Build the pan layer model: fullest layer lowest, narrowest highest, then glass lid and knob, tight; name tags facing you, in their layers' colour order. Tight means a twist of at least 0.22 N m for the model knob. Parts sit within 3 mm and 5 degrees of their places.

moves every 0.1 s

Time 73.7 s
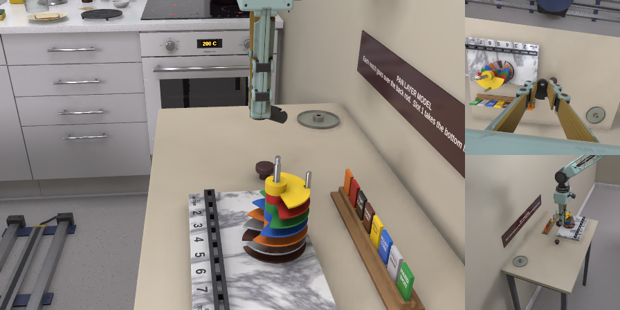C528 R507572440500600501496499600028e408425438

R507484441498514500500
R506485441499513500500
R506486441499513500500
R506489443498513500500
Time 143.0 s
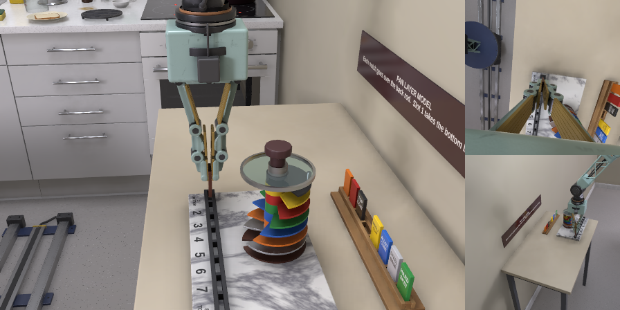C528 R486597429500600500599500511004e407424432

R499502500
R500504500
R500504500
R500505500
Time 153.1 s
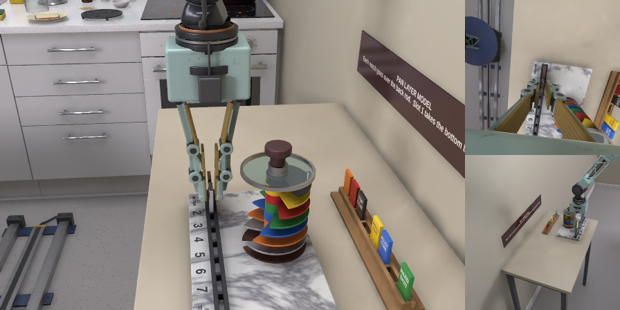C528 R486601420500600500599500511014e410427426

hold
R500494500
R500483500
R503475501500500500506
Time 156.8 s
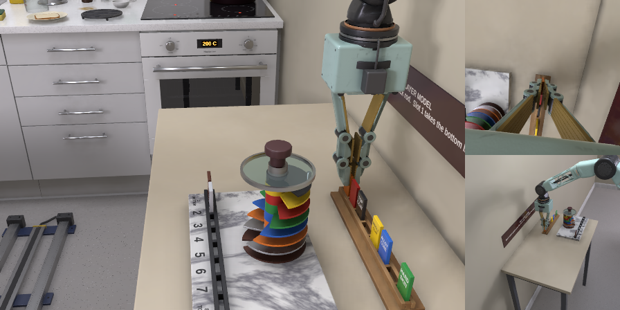C528 R548605437500600500600500509004e443468437

R500489500
R500476500
R499463500500499500500
R497459499500496500500
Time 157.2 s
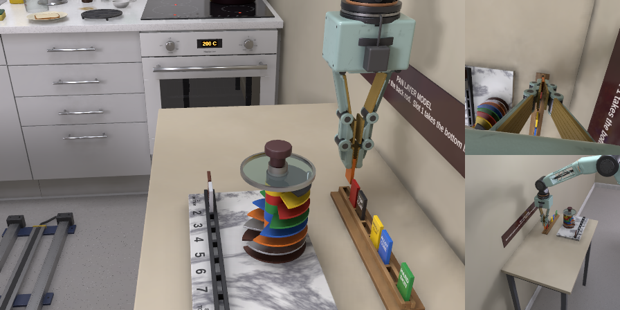C528 R548594437501600500599499510004e440463437

R491464496500488501500
R484472492500480501500
R477478489500472501500
R474477488500467501500
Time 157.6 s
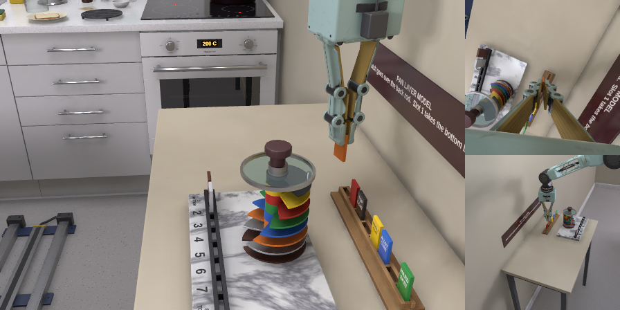C528 R540582434501600500590499543004e433452436

R472478488500466501500
R473479488500466502500
R472478488500465502500
R473478488499465502500
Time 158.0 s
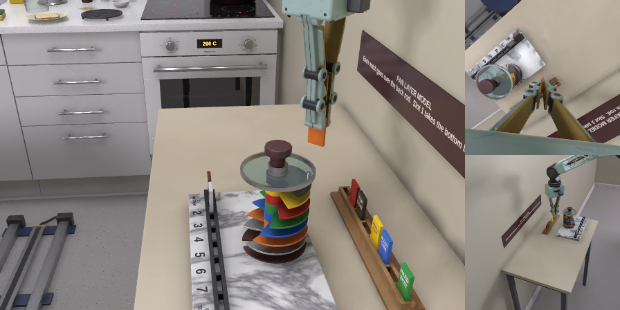C528 R529572429501600500557499582004e422439433

R472478488499466502500
R473479487499466502500
R473478487500465502500
R473478488500465502500
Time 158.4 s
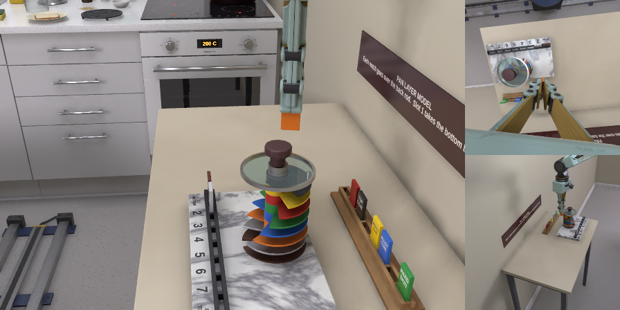C528 R517563423501600500508500600004e411428430

R472479488500465502500
R472482487499465501500
R470488486499465501500
R470496487500466502500
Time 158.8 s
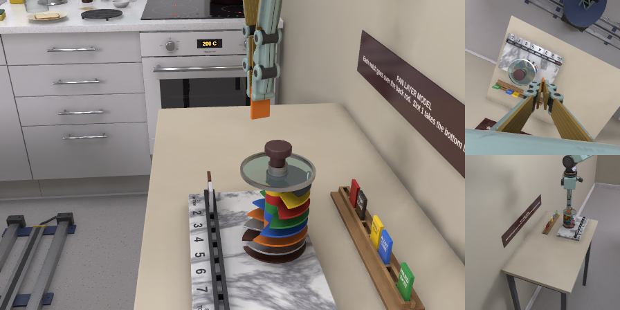C528 R504557418502600500457501590004e400419428

R474509489500466502500
R479521491500465502500
R483529492499465501500
R486532493499465500500
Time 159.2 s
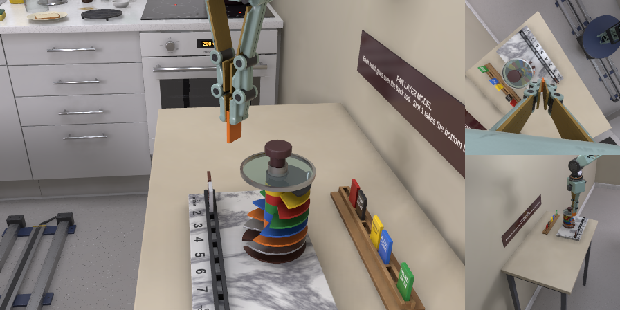C528 R495566414500600500418500557004e397417425

R487533494500465500500
R486533494500466500500
R486534494500466500500
R487534494499468500500
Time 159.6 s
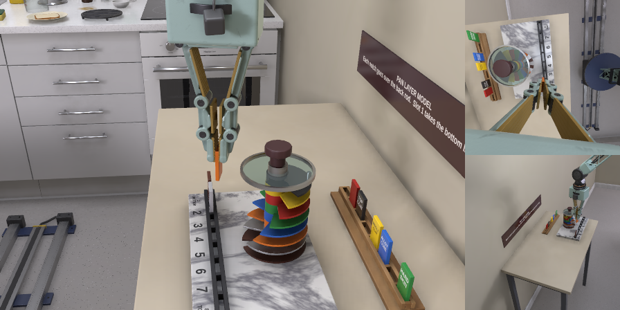C528 R490581411500600500400500508004e400419423

R491536495499476500500
R494537498500485500500
R497533499
R500524500500498499500
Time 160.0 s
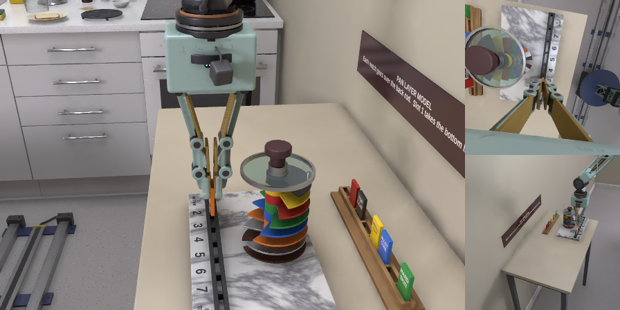C528 R487595410499600500401499489004e407425422

R500512500
R500504500
hold
hold
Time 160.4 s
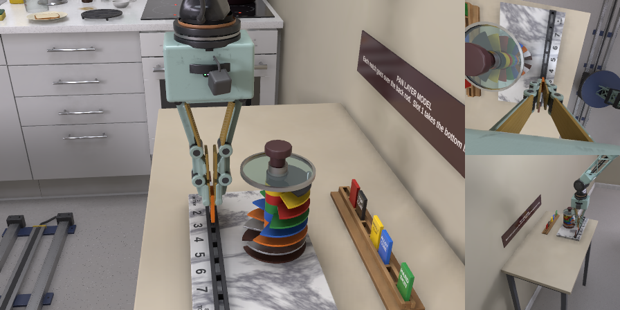C528 R487598410500600500401500489004e408426421

hold
R500501500
R499504500
R499505500
R500504500
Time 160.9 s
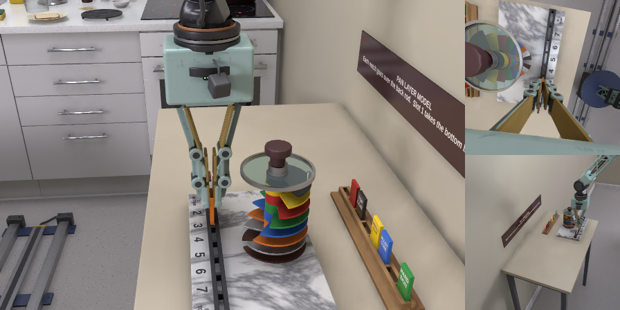C528 R487599410500600500401500489004e409427421

R500504500
R500505500
R500505500
R500504500
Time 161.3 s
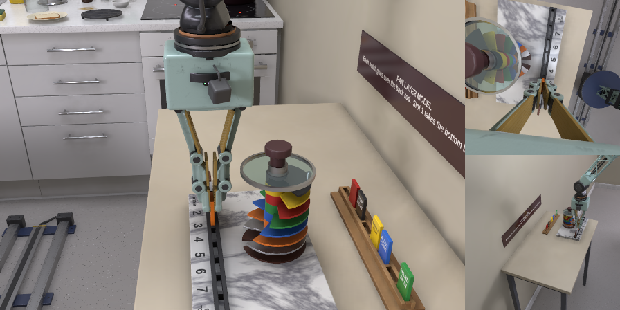C528 R487601410500600500401500489004e410428421

hold
hold
hold
R500500500500500500510
R500500500500500500508
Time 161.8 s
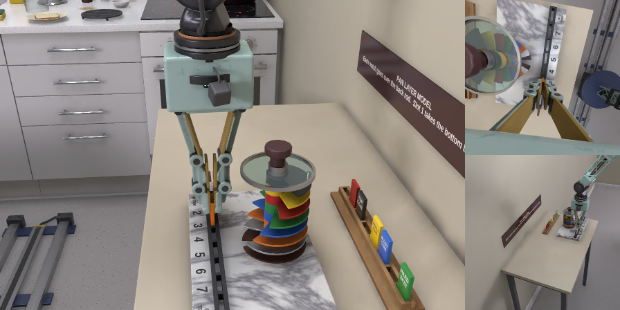C528 R487601410500600500401500489004e410428421

hold
hold
hold
hold
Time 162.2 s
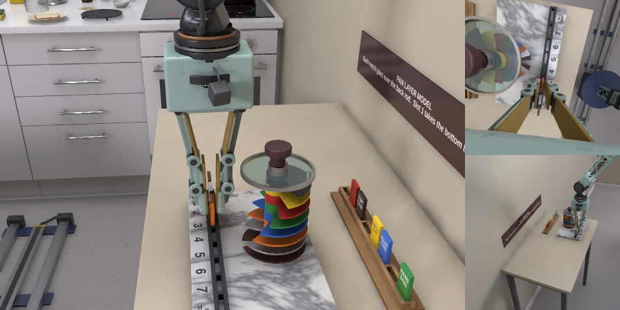C528 R487601410500600500401500489014e410428421

R500494500
R500484500
R500476503
R502476506
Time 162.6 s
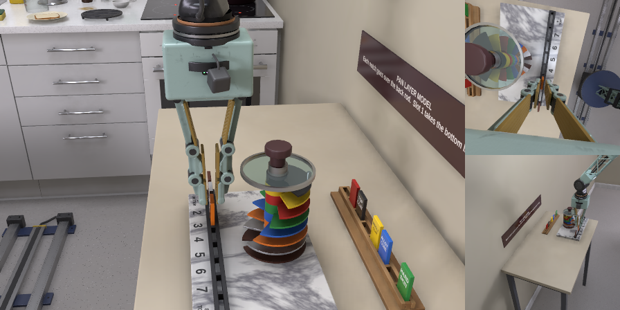C528 R487595410501600500401501489014e407425422

R509483514500500501506
R518493525
R531500532
R545502532500501500500
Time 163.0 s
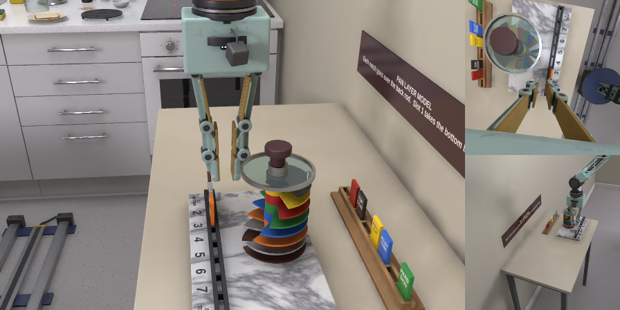C528 R495591420500600500401500489020e409426427

R556502522
R561502510
R561502494
R559502479
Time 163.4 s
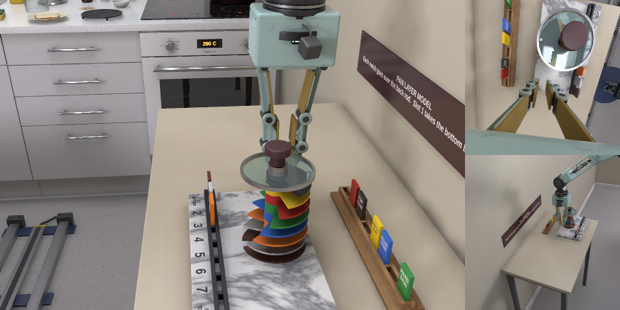C528 R519591425498600499401498490020e423440430

R553502465
R547502456
R542502450
R540502448
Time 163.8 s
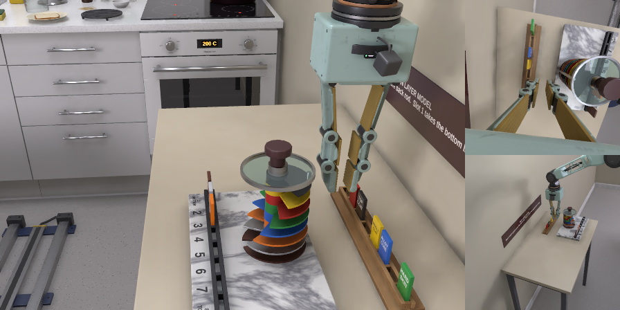C528 R538591411497600500401498490020e436457421

R534503453
R527505462
R518508475
R509514486
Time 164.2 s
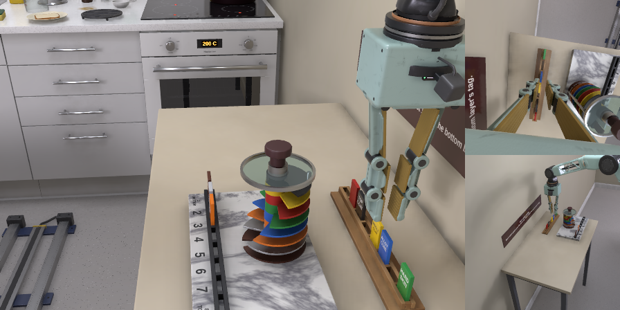C528 R551592394498600501401498490020e443472411

R503514494
R501507498
R500501499
hold
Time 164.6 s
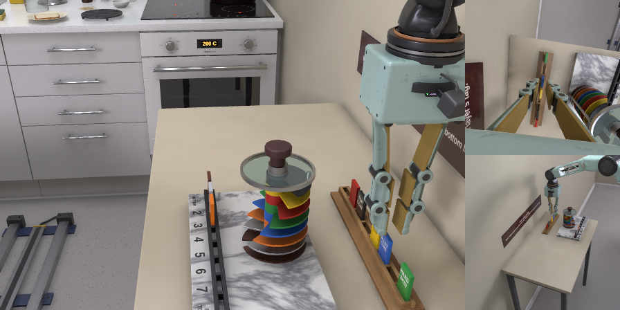C528 R553597391500600500401500490020e443473411

hold
R500509500500501500500
R500516500
R500520500500501500500
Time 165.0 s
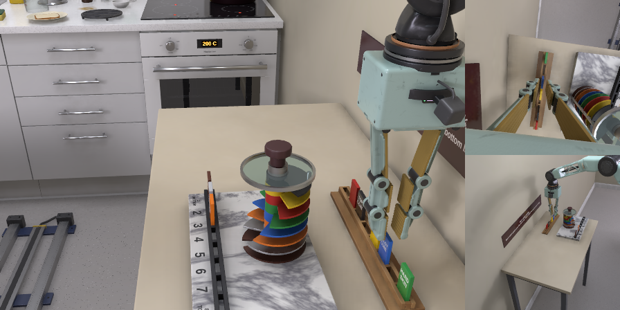C528 R553600391500600500400500491020e444474411

R500516500
R500509500
hold
hold
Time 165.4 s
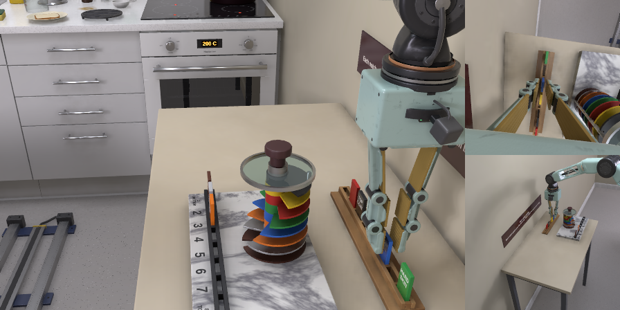C528 R553605391500600500400500491020e445476411

R500500500500500500480
hold
hold
hold
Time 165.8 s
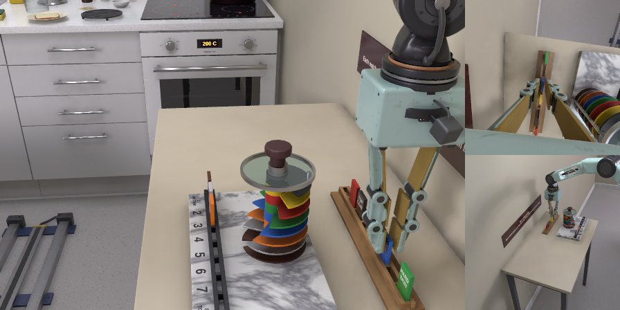C528 R553605391500600500400500491011e445476411

hold
hold
hold
hold
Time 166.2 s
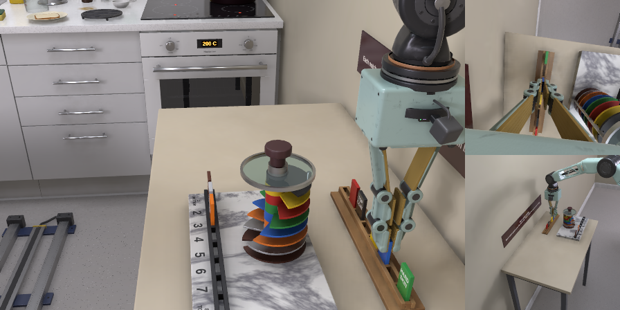C528 R553605391500600500400500491004e445476411

R500490500
R500477500
R498461500
R496453500
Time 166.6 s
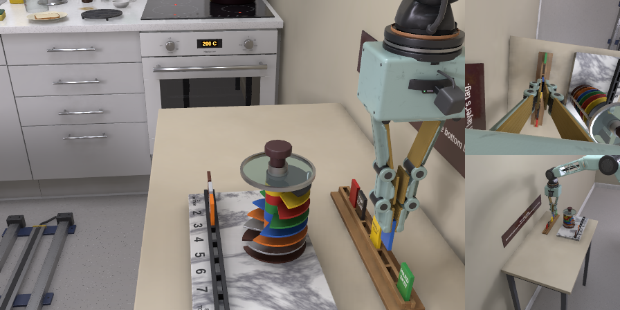C528 R552593391501600500400501491004e443471411

R487450502
R477450504
R469451505
R466451505
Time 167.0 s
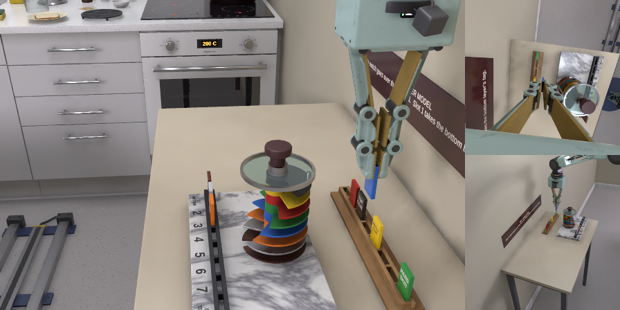C528 R542572393502600500400502491004e432454413

R463454506500499502500
R458459507
R451471508
R445484508
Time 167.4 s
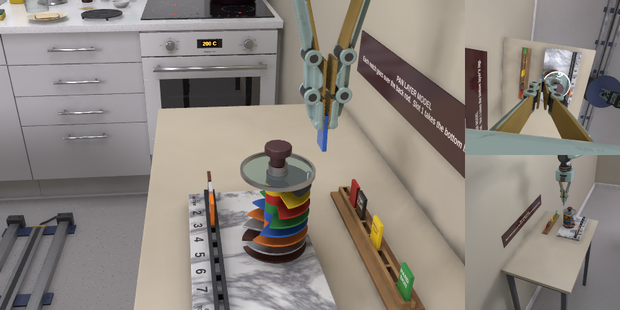C528 R523557396502600499400502490004e415433416

R441494509
R440499509
R446505509
R453514508501499503500
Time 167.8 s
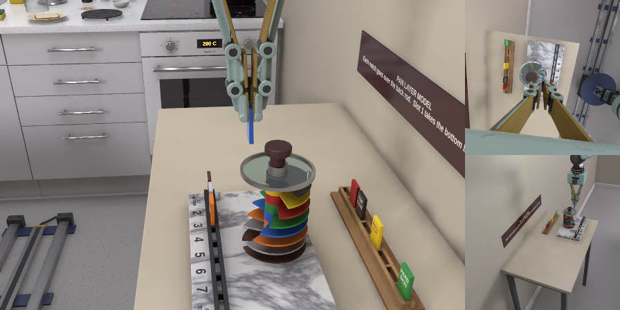C528 R499557400503600499401502490004e397417419

R464528506
R476540503
R486552502
R492557501
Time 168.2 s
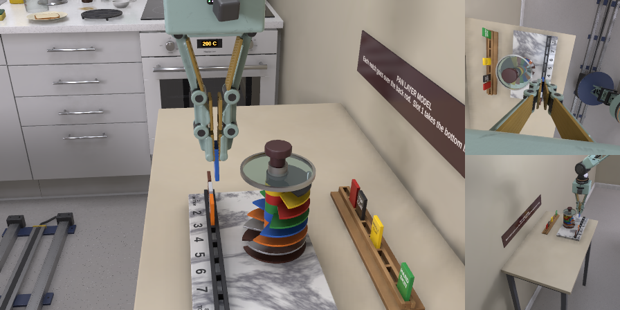C528 R489576401500600500401500489004e397417418

R495557501
R497552500
R498539500
R499525500
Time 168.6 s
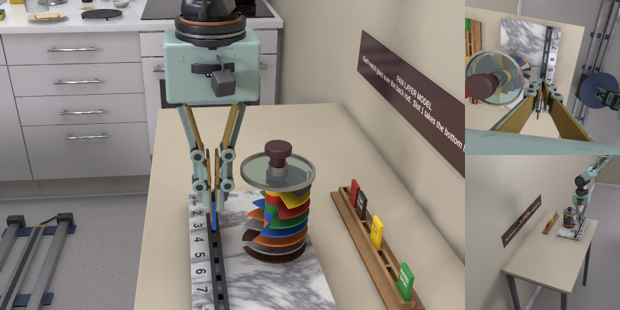C528 R488595401499600500401499489004e407426416

R500512500
hold
R500499500
hold
hold
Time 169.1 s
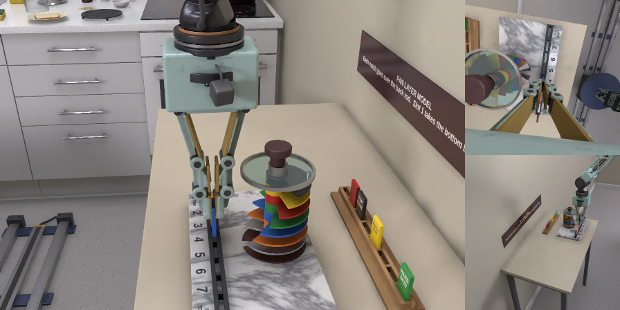C528 R488598401500600500401500489004e409427416

R500502500
R500504500
R500505500
R500504500
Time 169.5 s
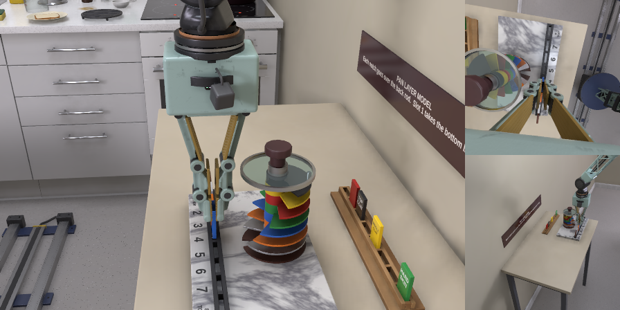C528 R488599401500600500401500489004e409428416

R500504500
R500505500
R500505500
R500504500
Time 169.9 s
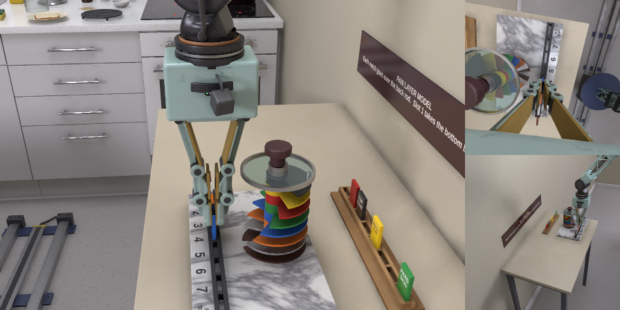C528 R488601401500600500401500489004e410429416

hold
hold
hold
R500500500500500500510
R500500500500500500508
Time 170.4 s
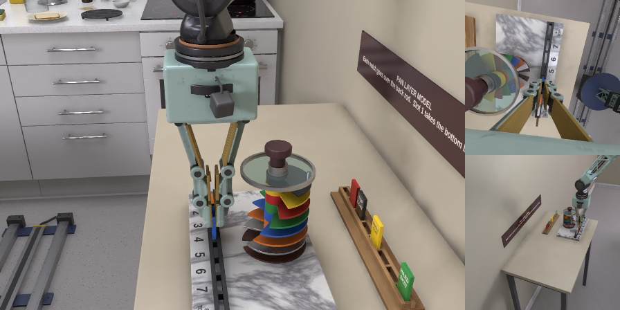C528 R488601401500600500401500489004e411429416

hold
hold
R500494500
R500484500
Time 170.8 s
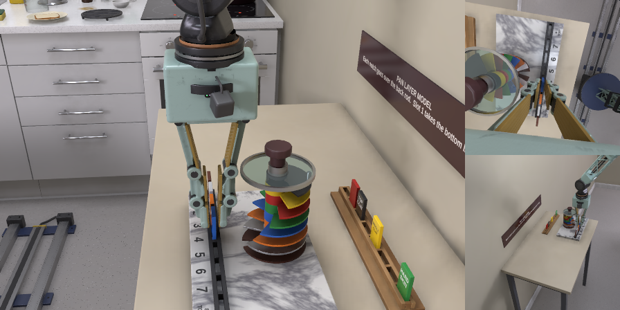C528 R488601401500600500401500489014e410429416

R499477499
R498476497
R495483491500500500506
R489492484
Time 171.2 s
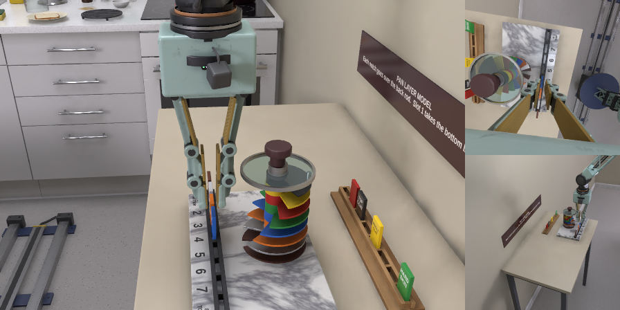C528 R487591400501600500401501489014e405424416

R492499476
R501500470
R515501463
R528501457
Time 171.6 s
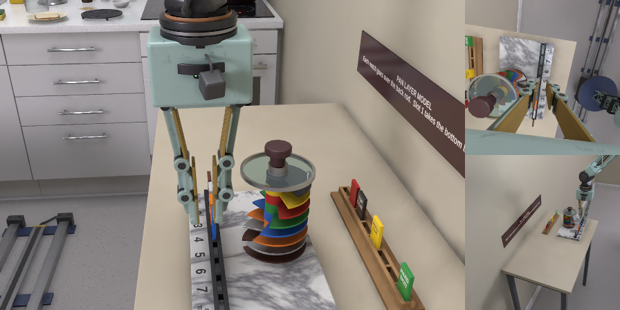C528 R486591389501600501401501489020e405425409

R540502458
R550501466499500500500
R557502477
R562502489
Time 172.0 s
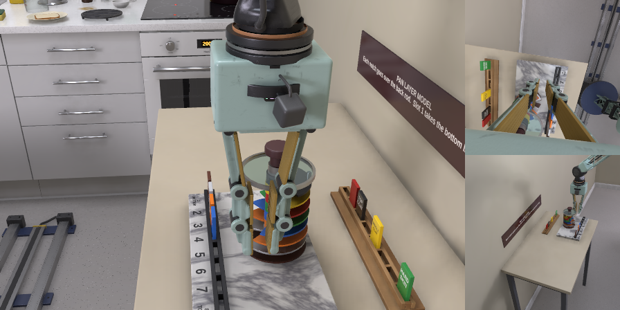C528 R508591372499600502401499489020e417439400

R563502498
R564502502
R563502503
R562502503
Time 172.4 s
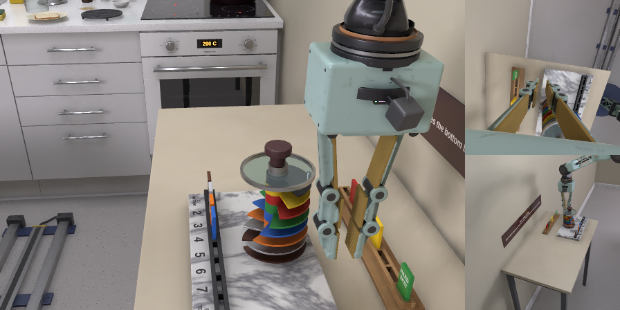C528 R534591372498600501401498489020e432459400

R555503504
R544505503
R530508502499501497500
R517514502
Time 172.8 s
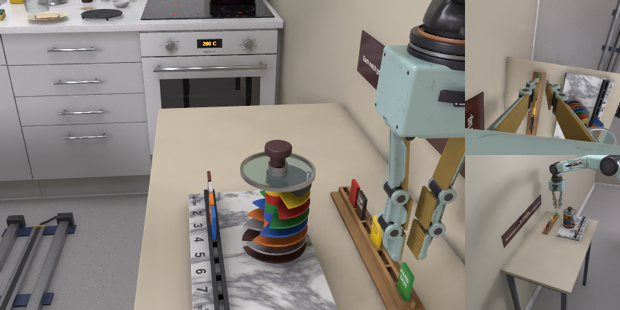C528 R553593372498600500401498490020e444478400

R507515502
R502508501
hold
hold
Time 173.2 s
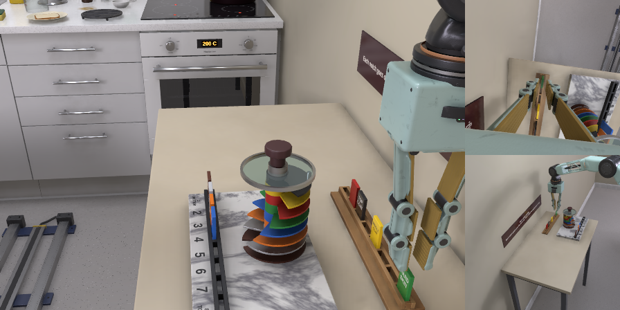C528 R554597373499600500400499490020e445480401

hold
R500508501
R500516501
R500520501
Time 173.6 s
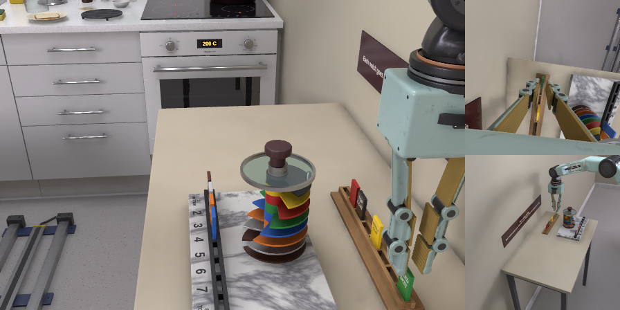C528 R555600373500600500400500490020e445481401

R500517501
R500510500
R500504500
hold
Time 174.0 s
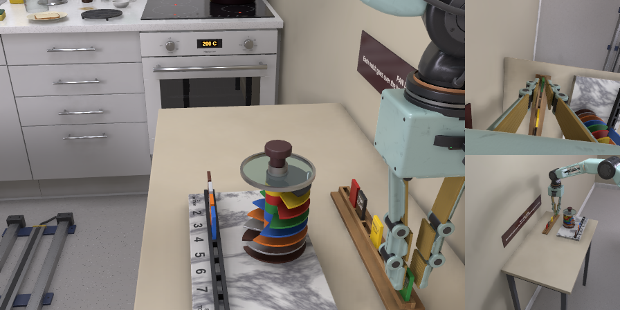C528 R554605373500600500400500490020e446483400

R500499500500499500480
hold
R500500500500500500500
hold
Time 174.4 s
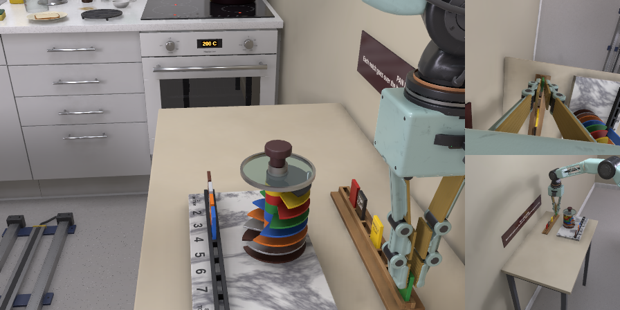C528 R554605373500600500401500489011e446483400

hold
hold
hold
hold
R500490500
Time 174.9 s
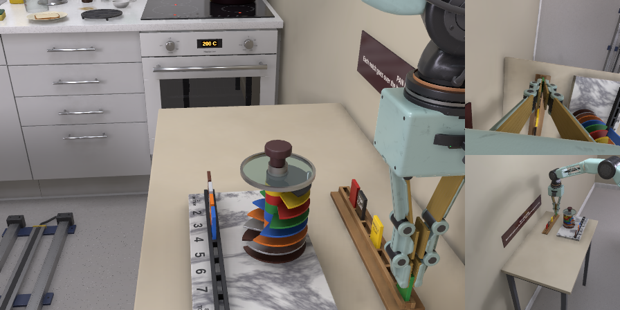C528 R554605373500600500401500490004e446483400

R500478500
R499463500
R496457501
R486456504
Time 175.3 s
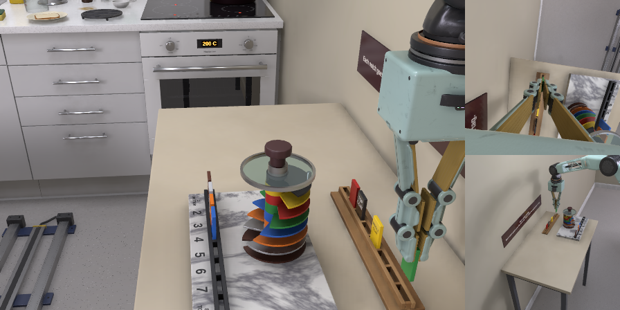C528 R554591373501600500401500490004e443476401

R475460508
R466460510
R460458512
R458457512
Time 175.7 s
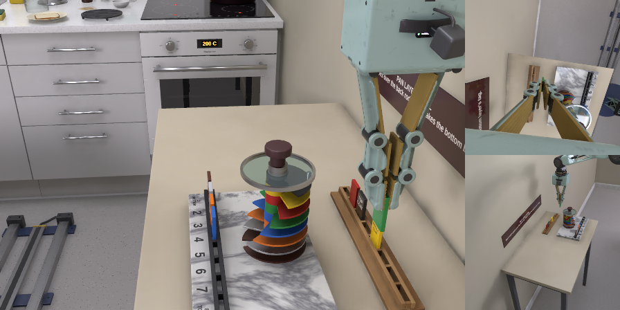C528 R541574377502600499401502490004e430453405

R457458513
R454463514
R450471515
R446482516
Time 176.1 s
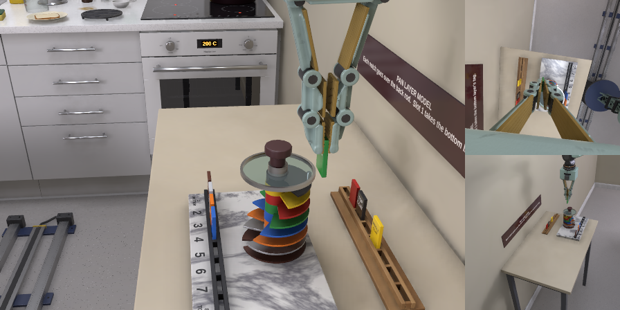C528 R521558383502600499401502490004e412431410

R444492516
R448503515
R454513514
R465527511
